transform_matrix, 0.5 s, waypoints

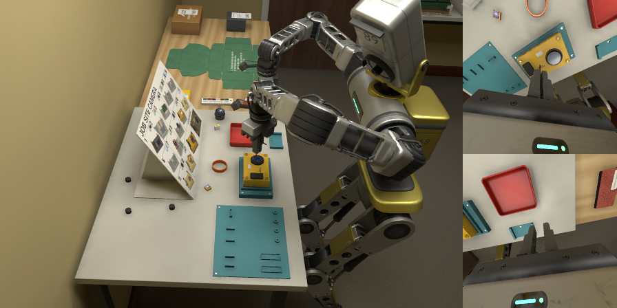R 360 -271 123, 0 0 -100, 0 -100 0, 16. L 390 23 144, 0 0 -100, -68 -73 0, 2. Base. Camera 476 947 942, 0 -75 -67, -100 -3 4
right matrix: 1.000 0.003 0.002 0.360 0.003 -1.000 0.004 -0.271 0.002 -0.004 -1.000 0.123; gripper: 0.016
left matrix: 0.731 -0.682 0.000 0.390 -0.682 -0.731 -0.002 0.023 0.001 0.002 -1.000 0.144; gripper: 0.002
base: 0.000 0.000 0.000

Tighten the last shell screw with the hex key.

right matrix: 1.000 0.012 0.012 0.359 0.012 -1.000 0.002 -0.271 0.012 -0.002 -1.000 0.123
left matrix: 0.938 0.347 0.002 0.404 0.347 -0.938 -0.002 0.049 0.001 0.002 -1.000 0.144; gripper: 0.000
